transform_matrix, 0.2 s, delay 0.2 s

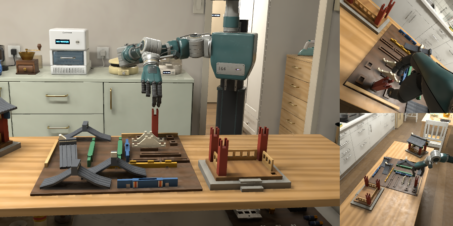R 575 -182 160, -1 -1 -100, 90 43 -1, 37, tips 14 21 125, 24 72 126, 6 72 126, -10 40 66, -21 39 60. Base. Camera 1884 314 480, -92 -31 -25, -32 95 3
matrix: -0.434 0.901 -0.010 0.575 0.901 0.434 -0.010 -0.182 -0.005 -0.013 -1.000 0.160; gripper: 0.037; thumb: 0.014 0.021 0.125; index: 0.024 0.072 0.126; middle: 0.006 0.072 0.126; ring: -0.010 0.040 0.066; little: -0.021 0.039 0.060
base: 0.000 0.000 0.000

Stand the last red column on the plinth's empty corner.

matrix: -0.439 0.898 -0.013 0.576 0.898 0.439 0.006 -0.181 0.011 -0.009 -1.000 0.121; thumb: 0.015 0.021 0.125; little: -0.022 0.039 0.060
